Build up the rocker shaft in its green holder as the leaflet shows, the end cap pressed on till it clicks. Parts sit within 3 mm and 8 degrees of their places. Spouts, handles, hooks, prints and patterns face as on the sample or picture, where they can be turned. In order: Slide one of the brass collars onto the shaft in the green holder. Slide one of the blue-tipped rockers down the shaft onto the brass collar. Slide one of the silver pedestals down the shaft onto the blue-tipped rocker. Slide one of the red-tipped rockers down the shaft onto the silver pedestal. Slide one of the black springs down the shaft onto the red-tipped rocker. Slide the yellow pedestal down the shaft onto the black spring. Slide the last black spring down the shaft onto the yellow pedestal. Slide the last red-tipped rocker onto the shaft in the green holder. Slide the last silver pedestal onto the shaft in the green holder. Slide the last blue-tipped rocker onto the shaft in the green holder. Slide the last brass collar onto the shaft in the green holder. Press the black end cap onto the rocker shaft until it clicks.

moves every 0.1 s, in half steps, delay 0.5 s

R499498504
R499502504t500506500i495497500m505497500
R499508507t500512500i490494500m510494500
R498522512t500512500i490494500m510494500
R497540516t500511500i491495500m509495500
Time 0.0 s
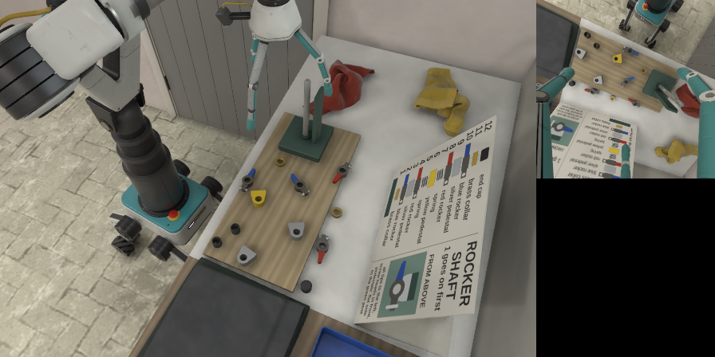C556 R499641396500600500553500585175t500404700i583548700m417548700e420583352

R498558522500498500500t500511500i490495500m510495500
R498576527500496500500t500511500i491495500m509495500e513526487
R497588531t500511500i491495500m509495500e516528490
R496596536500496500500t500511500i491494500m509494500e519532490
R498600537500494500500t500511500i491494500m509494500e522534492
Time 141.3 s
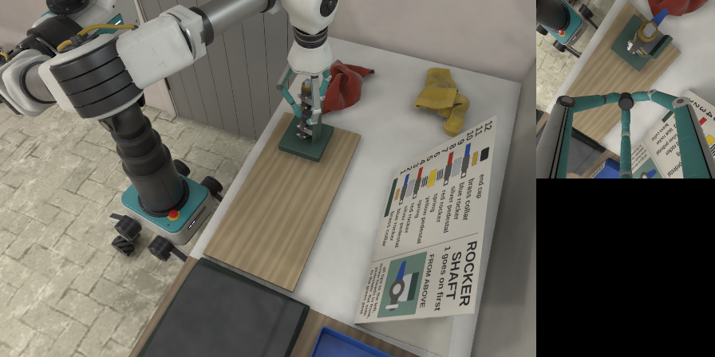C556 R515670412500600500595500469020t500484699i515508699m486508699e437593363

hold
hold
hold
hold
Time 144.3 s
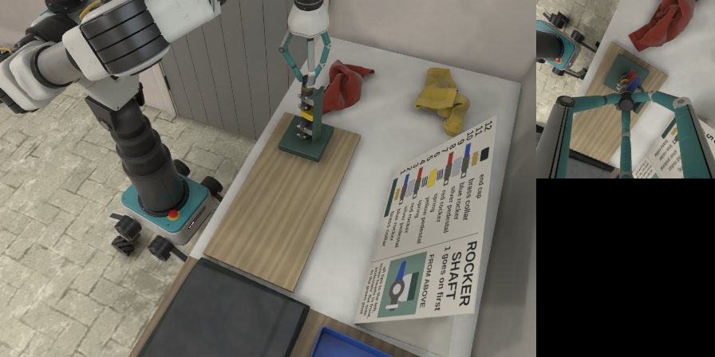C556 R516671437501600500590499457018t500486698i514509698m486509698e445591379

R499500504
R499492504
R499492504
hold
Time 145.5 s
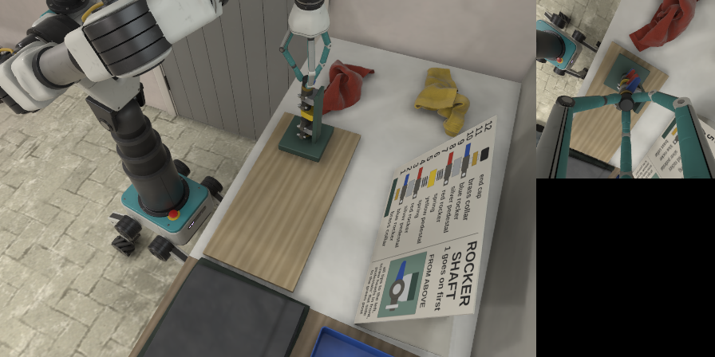C556 R516671437500600500590500457018t500486697i514509698m486509698e445591379

Rt500505499i493495498m509495497
Rt500504499i494496498m507495497
Rt500503499i495497498m506496498
Ri496497498m505496498
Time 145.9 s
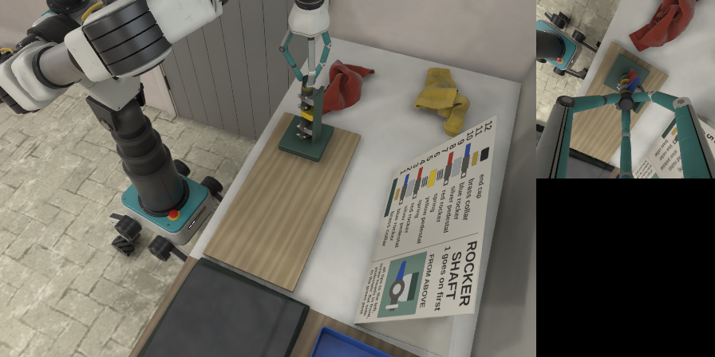C556 R516671437500600500590500457020t500485698i514509699m486509699e445591379

Rt500502499i497497498m505497498
Ri497498499
Rt500502499i498498499m504498498
Rt500501500i499500500m501499500
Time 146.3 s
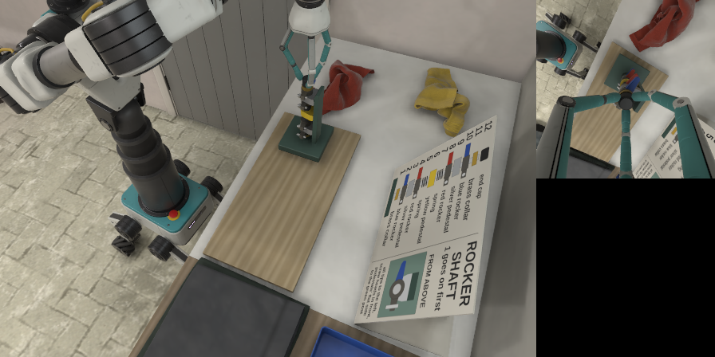C556 R516670437500600500590500457021t500484699i515509700m485509700e445591379

Rt500499500i500501500m499500500
Ri501501500m499501500
Rt500498500i502501500m499501500
Rt500497500i503501500m498501500
Rt500494500i505502500m495502500
Rt500494500i505502500m495502499
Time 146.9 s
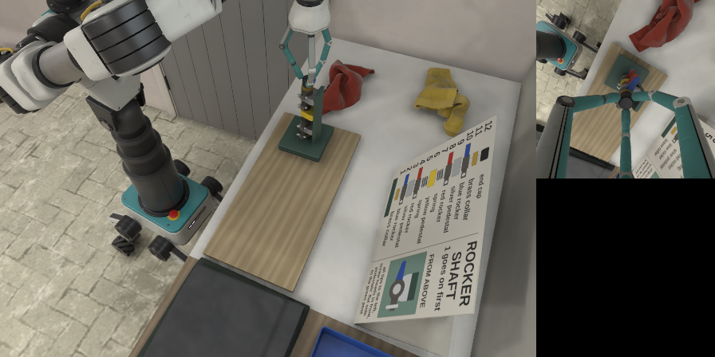C556 R516669437500600500590500457023t500484699i515509700m484510700e445591379

hold
Rt500498500m499501499
R497498503
R497488503
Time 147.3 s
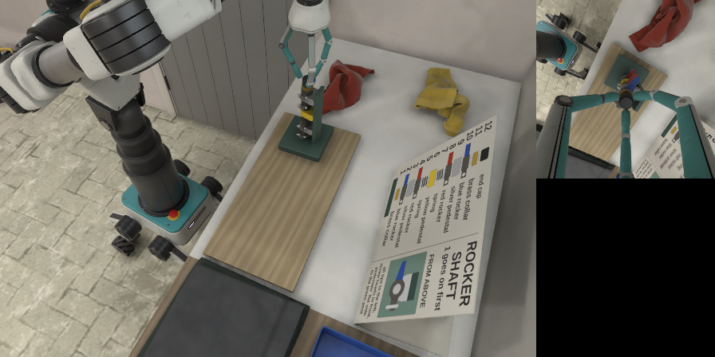C556 R516669437500600500590500457029t500481699i518511700m481511701e445591379

R497476503
R496454505e494484510
R488436508e485472511
R473420517e475460511
R454414524
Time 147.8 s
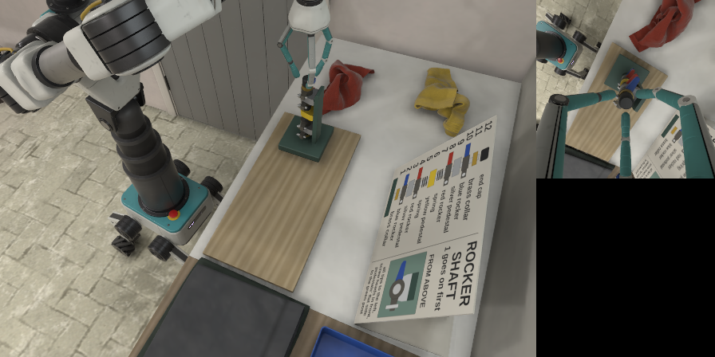C556 R516669437500600500590500457038t500475699i522513700m478513699e445591379

R435416534
R423426540
R420442540
R425458536
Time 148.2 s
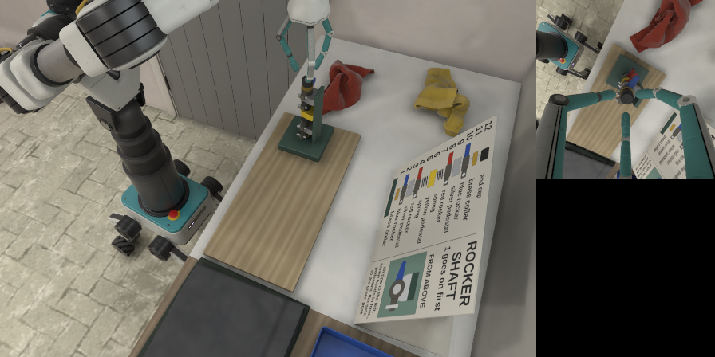C556 R515663437500600500590500457038t500475699i522513700m478513699e443589380

R446476528e477476499
hold
hold
hold
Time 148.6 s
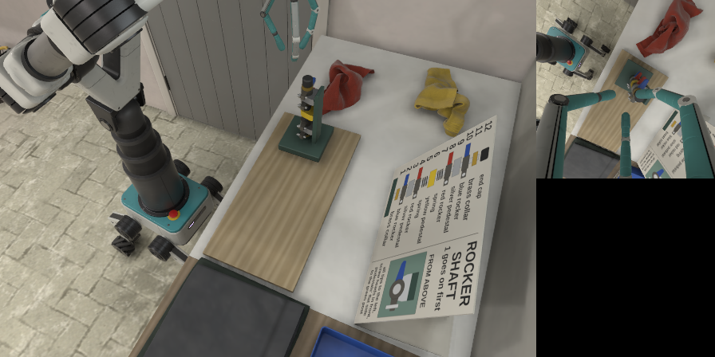C556 R506651442501600500590499457038t500475699i522513700m478513699e438581380

hold
hold
hold
hold
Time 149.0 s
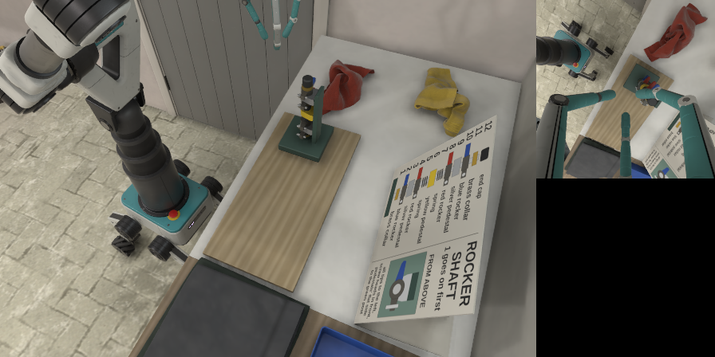C556 R498647445500600500590500457038t500475699i522513700m478513699e434577380

hold
hold
hold
hold
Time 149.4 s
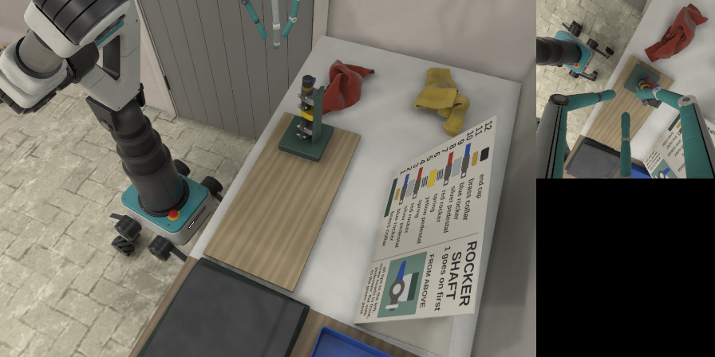C556 R498647445500600500590500457038t500475699i522513700m478513699e434576380

hold
hold
hold
hold
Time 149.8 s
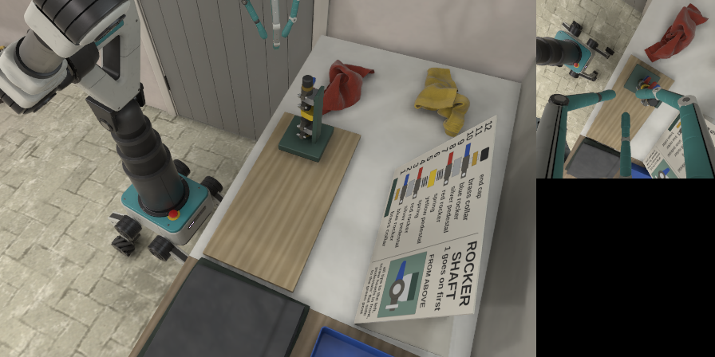C556 R498647445500600500590500457038t500475699i522513700m478513699e434576380

done
